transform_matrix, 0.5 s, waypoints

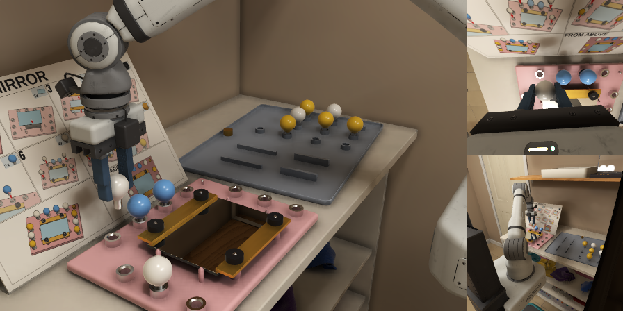R 596 394 116, 0 0 -100, 11 -99 0, 37. Base. Camera 59 841 475, 52 -74 -41, -82 -58 0
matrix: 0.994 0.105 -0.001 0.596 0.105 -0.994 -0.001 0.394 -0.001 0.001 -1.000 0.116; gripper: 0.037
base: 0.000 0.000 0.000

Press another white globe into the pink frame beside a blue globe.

matrix: 0.994 0.105 0.002 0.600 0.105 -0.994 0.004 0.410 0.003 -0.004 -1.000 0.074; gripper: 0.028
